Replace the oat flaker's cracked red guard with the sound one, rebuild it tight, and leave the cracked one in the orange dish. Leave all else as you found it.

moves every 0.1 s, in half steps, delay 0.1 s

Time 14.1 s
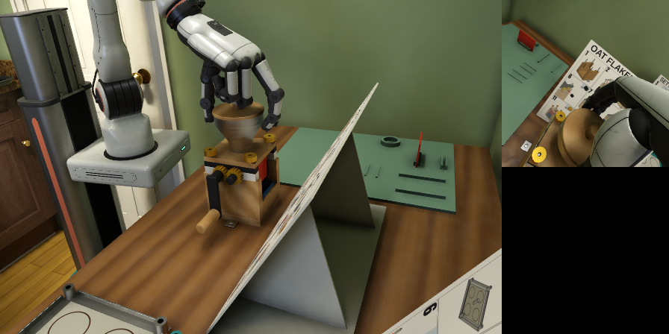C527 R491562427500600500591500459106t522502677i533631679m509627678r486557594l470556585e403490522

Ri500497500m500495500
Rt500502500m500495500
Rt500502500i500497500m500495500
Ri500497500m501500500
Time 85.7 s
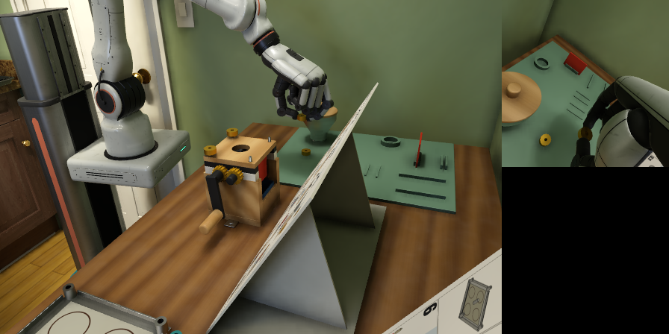C527 R527587474498600500591502459008t525545654i525585657m509564589r485560580l469560573e408490526

R498584498
R496572499
R495554497
R495538497
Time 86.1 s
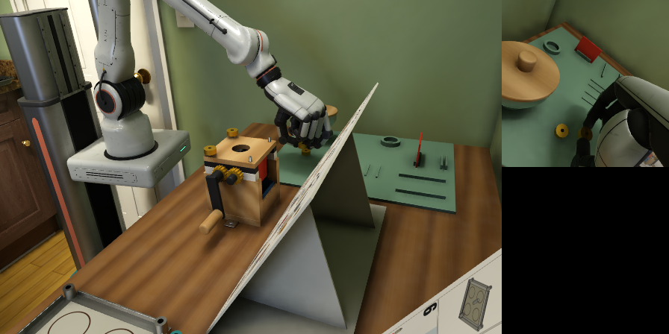C527 R528606475499600501591502459008t525545654i525585657m509564589r485560580l469560573e415491523

R498524498
R498516498
R498508500
hold
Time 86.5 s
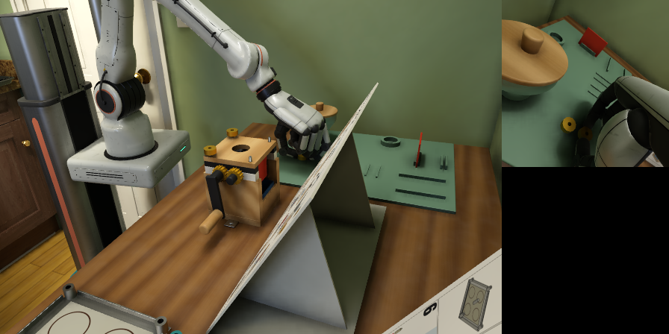C527 R528612475499600501591501459008t525545654i525585657m509564589r485560580l469560573e418492521

R498498500
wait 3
R498498498
hold
R498498498
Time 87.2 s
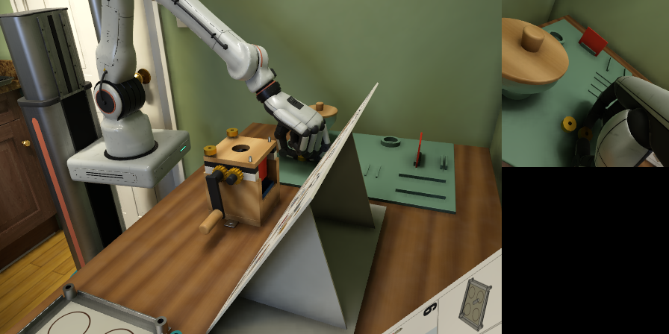C527 R527613475499600500591501459008t525545654i525584657m509564589r485560580l469560573e418492521

hold
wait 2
Rt500503499i500497498
Rt500499500i500499500
Ri500501500
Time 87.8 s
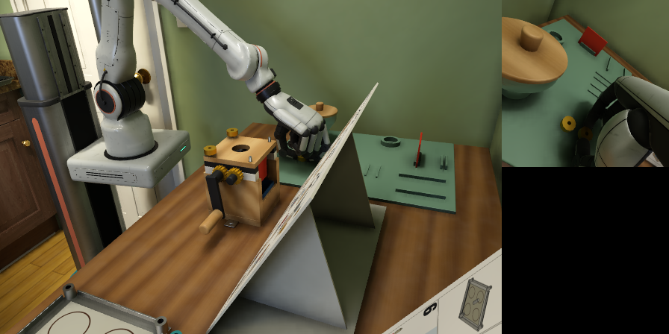C527 R527613474499600500591501459008t525545654i525585657m509564589r485560580l469560573e418492521

Rt500498500i500502500
Rt500498500i500503500
Rt500497500i500503500
Rt500493500i499509500m500499506r500499502l501497503
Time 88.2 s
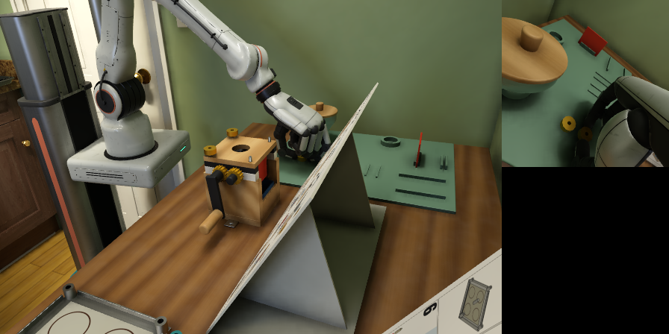C527 R527613474499600500591501459012t524542654i525587657m509564589r485560580l469560573e418492521

Rt500495500m500499508r500498509l500498504
Rt500498500m500499508l501497508
Rm500500509r500499505l501499505
Rm500499508r500500503
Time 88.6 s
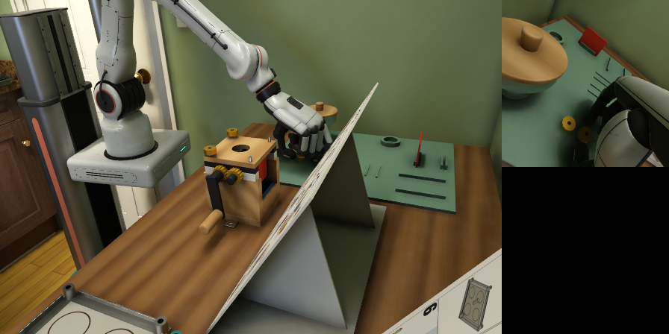C527 R527612474499600500591501459020t524537654i524595657m509562597r485558588l469557579e418492521

Rr500500503l501500502
R498490500i499501499m500500503l500500502
R498474500r500500503l500500502
R498452500l500500502
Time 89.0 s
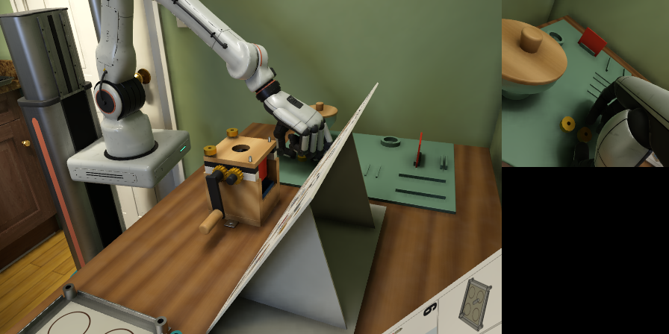C527 R527611474499600500591501459020t524538654i524596656m509562605r486558591l469556582e418492521

R498438500i500499500r500499502l501500502
R500422500
R500410500l501499501
R496404499
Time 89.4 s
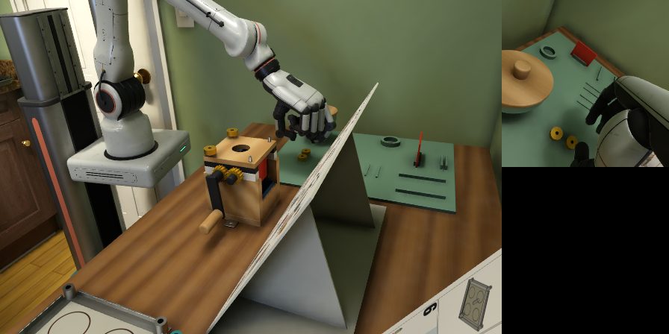C527 R527597474500600500591500459020t524538654i524596656m509562605r486557593l470556584e412490524

R491402493
R477406481
R461418467
R443438454
